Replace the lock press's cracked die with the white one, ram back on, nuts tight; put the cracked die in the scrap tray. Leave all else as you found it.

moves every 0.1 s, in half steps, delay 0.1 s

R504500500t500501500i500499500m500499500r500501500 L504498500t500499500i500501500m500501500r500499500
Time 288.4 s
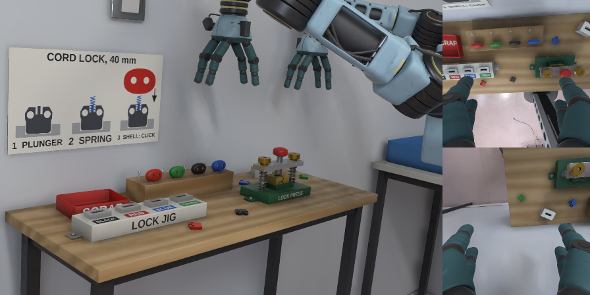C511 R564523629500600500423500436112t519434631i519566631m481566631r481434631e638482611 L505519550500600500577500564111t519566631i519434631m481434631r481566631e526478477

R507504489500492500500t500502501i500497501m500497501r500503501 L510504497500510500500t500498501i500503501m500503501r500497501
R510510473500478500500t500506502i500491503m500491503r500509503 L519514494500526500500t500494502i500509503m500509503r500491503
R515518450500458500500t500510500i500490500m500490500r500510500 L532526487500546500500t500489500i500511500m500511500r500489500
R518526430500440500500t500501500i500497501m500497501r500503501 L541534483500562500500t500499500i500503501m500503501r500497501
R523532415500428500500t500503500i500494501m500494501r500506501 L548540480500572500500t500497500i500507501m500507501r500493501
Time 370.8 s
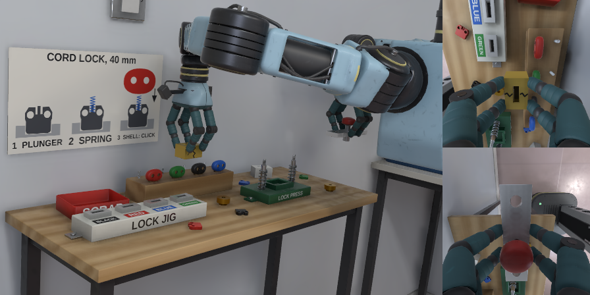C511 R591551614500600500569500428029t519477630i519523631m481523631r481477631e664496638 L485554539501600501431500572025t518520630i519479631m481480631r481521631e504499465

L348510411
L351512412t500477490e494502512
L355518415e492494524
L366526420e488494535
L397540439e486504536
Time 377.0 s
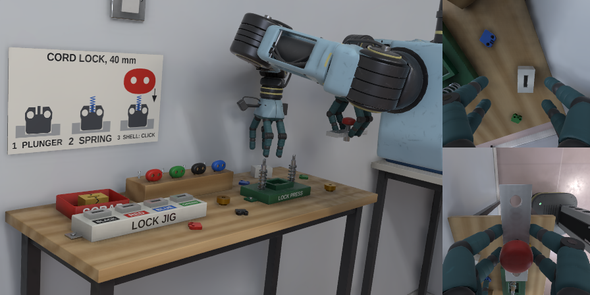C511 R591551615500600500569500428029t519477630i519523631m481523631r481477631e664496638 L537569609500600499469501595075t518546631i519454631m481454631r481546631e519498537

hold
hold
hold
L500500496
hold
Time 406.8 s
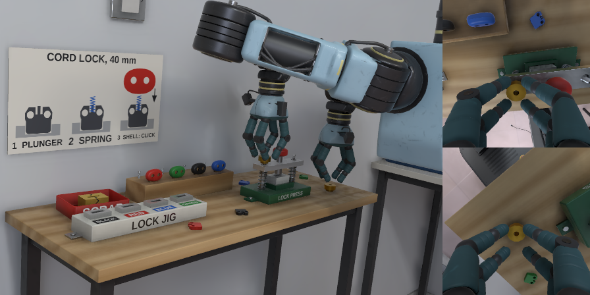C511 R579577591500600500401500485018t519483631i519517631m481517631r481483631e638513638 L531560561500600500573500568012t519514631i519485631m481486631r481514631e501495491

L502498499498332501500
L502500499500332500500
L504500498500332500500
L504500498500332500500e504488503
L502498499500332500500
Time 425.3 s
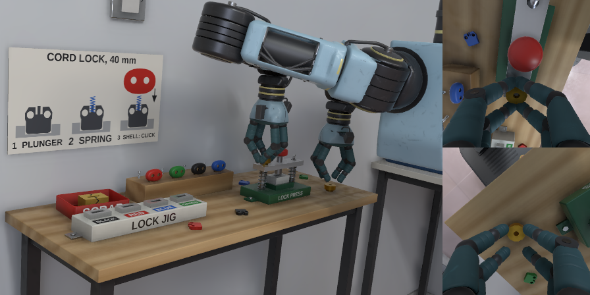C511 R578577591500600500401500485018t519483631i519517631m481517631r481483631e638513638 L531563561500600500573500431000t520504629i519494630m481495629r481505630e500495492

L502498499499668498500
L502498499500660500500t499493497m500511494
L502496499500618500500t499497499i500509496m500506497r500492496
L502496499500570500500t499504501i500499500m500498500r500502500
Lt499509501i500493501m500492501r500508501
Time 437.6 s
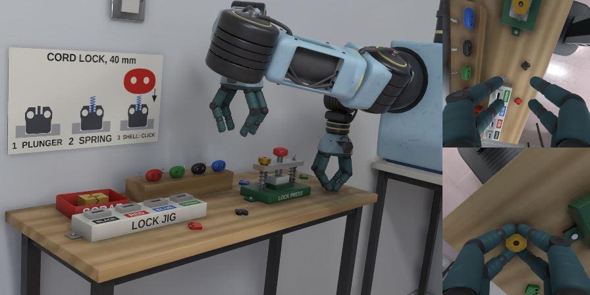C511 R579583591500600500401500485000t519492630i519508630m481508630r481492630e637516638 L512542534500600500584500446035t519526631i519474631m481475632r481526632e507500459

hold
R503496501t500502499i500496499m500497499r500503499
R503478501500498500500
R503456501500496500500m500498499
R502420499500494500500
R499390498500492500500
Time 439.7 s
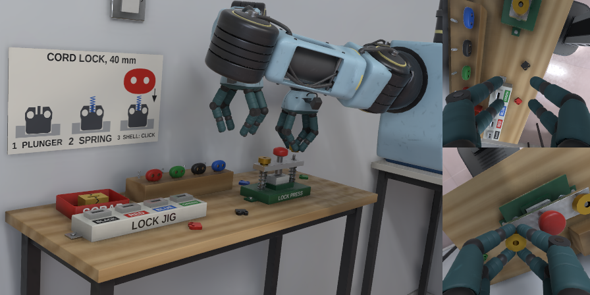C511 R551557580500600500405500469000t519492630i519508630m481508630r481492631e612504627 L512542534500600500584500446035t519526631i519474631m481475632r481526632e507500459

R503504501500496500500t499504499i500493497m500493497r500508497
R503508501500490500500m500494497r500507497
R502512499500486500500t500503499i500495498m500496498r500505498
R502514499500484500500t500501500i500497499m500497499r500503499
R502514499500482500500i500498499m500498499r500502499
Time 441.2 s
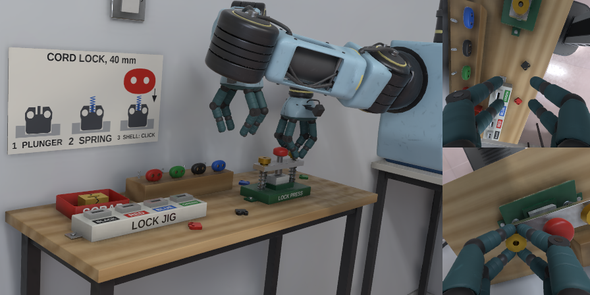C511 R551561580500600500407500464000t518492631i519508631m481509630r481492631e612506627 L512542534500600500584500446035t519526631i519474631m481475632r481526632e507500459

R503500501500658500500
R502500499500664500500
R502502499500666500500
R502502499500666500500
R502500499501668502500
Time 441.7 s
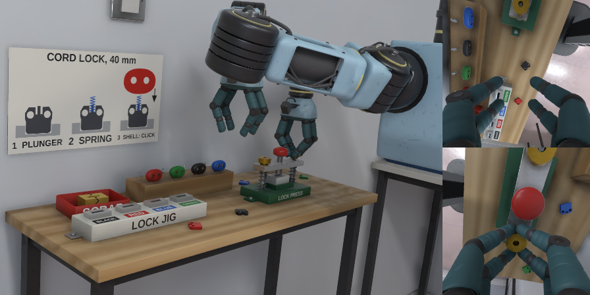C511 R551562580500600500422500562000t518492631i519508630m481509630r481492631e612505627 L512542534500600500584500446035t519526631i519474631m481475632r481526632e507500459

R502500499501668502500e499488498
R503500501500668500500
R503500501500666500500
R503500501500666500500
R502500499500668500500
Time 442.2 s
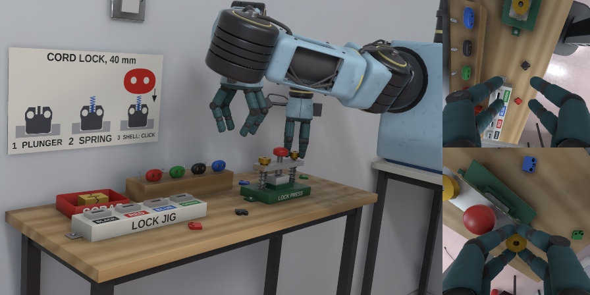C511 R551562580500600500521500598000t518492631i519508630m481509630r481493631e612503627 L512542534500600500584500446035t519526631i519474631m481475632r481526632e507500459

R503500501500668500500
R503500501500668500500
R502500499500668500500
R502500499500666500500e498484496
R502500499500666500500
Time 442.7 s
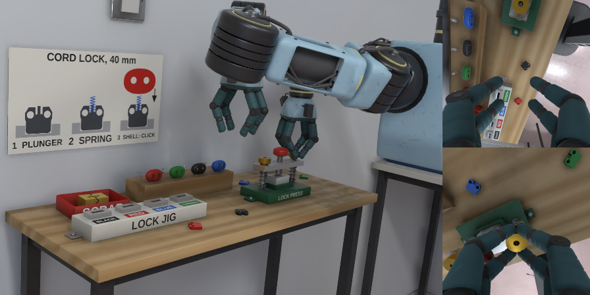C511 R551562580500600500597500524000t518492631i519508630m481509630r481493631e612502626 L512542534500600500584500446035t519526631i519474631m481475632r481526632e507500459

R503500501500666500500
R502500499500668500500
R503500501500668500500
R502500499500668500500
R502500499500668500500
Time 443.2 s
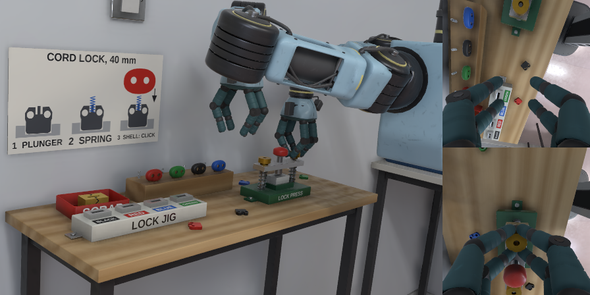C511 R551562580500600500565500424000t518492631i519508630m481509631r481493630e612499626 L512542534500600500584500446035t519526631i519474631m481475632r481526632e507500459

R502500499500668500500
R502500499500666500500
R502500499500658500500r500499500
R502500499500618500500t500499500i500501500m500501500r500498500
R503498501t500496500i500504500m500503500r500495500
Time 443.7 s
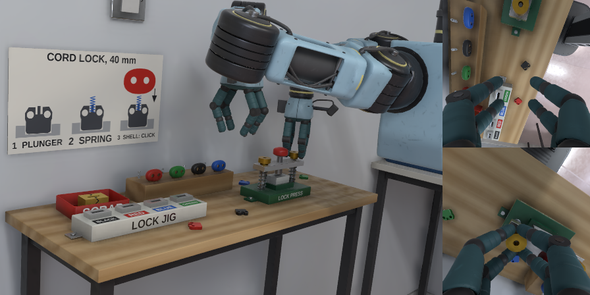C511 R551562580500600500463500407000t518491631i519508630m481509630r481492631e612497625 L512542534500600500584500446035t519526631i519474631m481475632r481526632e507500459

Rt500495501i500506501m500505501r500494501
R503498501t500495501i500506501r500494501
Rt500497500i500505501r500495501
Rm500501500r500497500
Rr500499500
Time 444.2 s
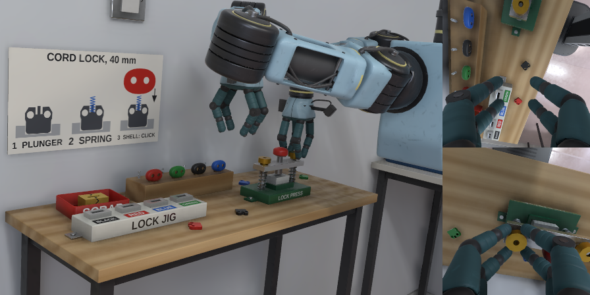C511 R551562580500600500444500417013t519486631i519515631m481514631r481485631e612496625 L512542534500600500584500446035t519526631i519474631m481475632r481526632e507500459

Ri500499500r500501500
R502498499500492500500i500499500r500501500
R502494499500452500500
R502490499500402500500
R504488500500364500500
R504490500500344500500t500501500
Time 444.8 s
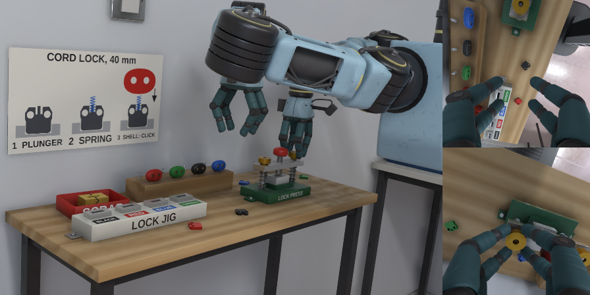C511 R551561580500600500462500408012t519485631i519514631m481514631r481486631e612497625 L512542534500600500584500446035t519526631i519474631m481475632r481526632e507500459

R504494500500336500500
R502496499500334500500
R503498501500332500500
R503498501500332500500
R503498501500332500500
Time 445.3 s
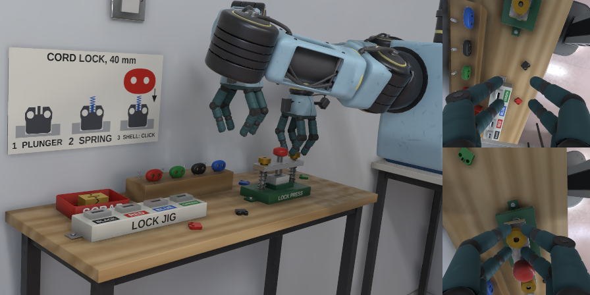C511 R551560580500600500562500422011t519486631i519514631m481514631r481486631e612499626 L512542534500600500584500446035t519526631i519474631m481475632r481526632e507500459

R502498499500332500500e501506502
R504500498500332500500
R504500498500332500500
R504500500500332500500
R503498501500332500500
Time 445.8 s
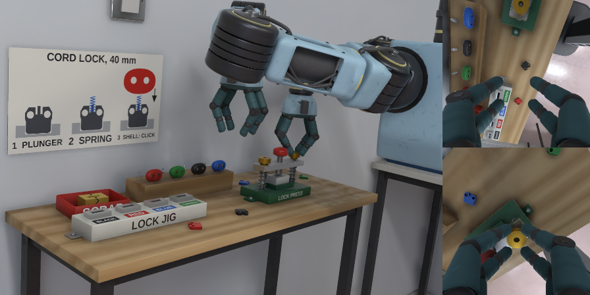C511 R551560580500600500598500522011t519486631i519514631m481514631r481486631e612501626 L512542534500600500584500446035t519526631i519474631m481475632r481526632e507500459

R503498501500332500500
R503498501500332500500
R502500499498330501500
R502500499498330501500
R502500499498332501500
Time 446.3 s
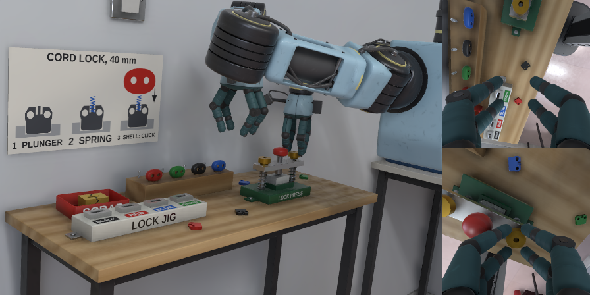C511 R551560580501600500523499597011t519486631i519514631m481514631r481486631e612503626 L512542534500600500584500446035t519526631i519474631m481475632r481526632e507500459

R503498501500332500500
R503500501500332500500
R504502500500332500500
R504506500500332500500
R504508500500332500500
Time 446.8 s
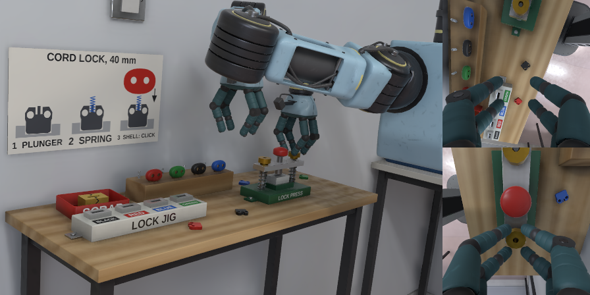C511 R551560580500600500416500554011t519486631i519514631m481514631r481486631e612506627 L512542534500600500584500446035t519526631i519474631m481475632r481526632e507500459

R502508499500332500500
R502508499500340500500t500505500i500495500m500495500r500505500
R502506499500380500500
R502506499t500505500i500495500m500495500r500505500
Rt500505500i500494500m500495500r500505500
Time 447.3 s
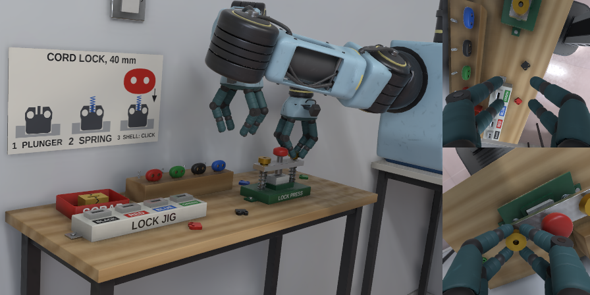C511 R551562580500600500409500458004t519490631i519510631m481510631r481489631e612507627 L512542534500600500584500446035t519526631i519474631m481475632r481526632e507500459

Rt500505500i500497500m500495500r500501500
Rt500502499i500497498m500498499r500504498
Rt500505497i500491495m500492496r500510495
Rt499508495i500485493m500486493r500515493
Rt499510495i500484492m500485492r500517492
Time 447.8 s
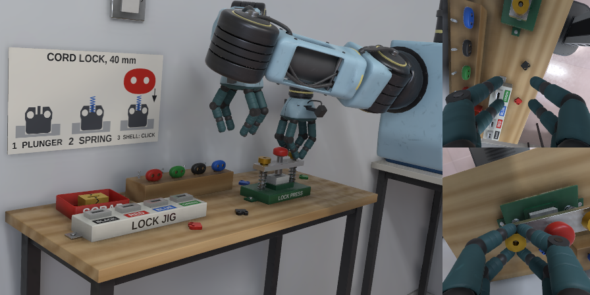C511 R551562580500600500413500451000t519493631i519508631m481508631r481491631e612507627 L512542534500600500584500446035t519526631i519474631m481475632r481526632e507500459

R503498501500508500500e500494500
R503498501500550500500e500494500
R504500500500598500500
R504500500500636500500i500486493
R504498500501656502500
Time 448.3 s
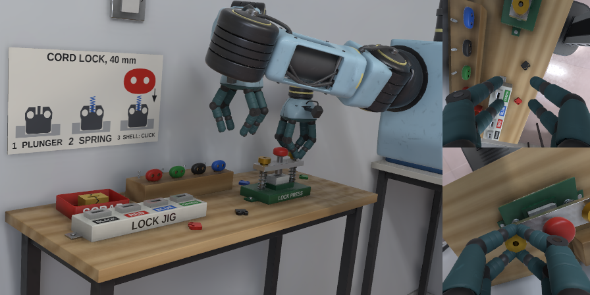C511 R551562580500600500405500469000t519495630i519505630m481505629r481494630e612507627 L512542534500600500584500446035t519526631i519474631m481475632r481526632e507499459

R503498501501664502500
R502498499501668502500e499490498
R502498499500668500500
R504498498498668501500
R502498499500668500500
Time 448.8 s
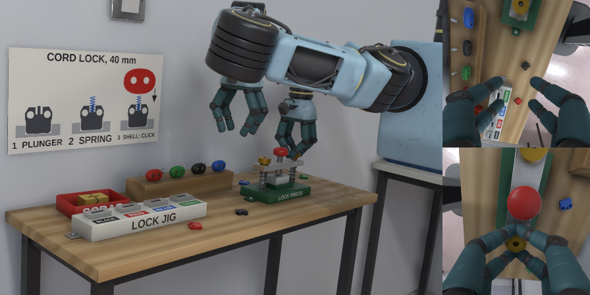C511 R551562580500600500427500568000t519496630i519505630m481505630r481495630e612506627 L512542534500600500584500446035t519526631i519474631m481475632r481526632e507500459

R502498499501668502500
R502498499500668500500
R502498499501668502500
R502498499500668500500
R502498499500670500500
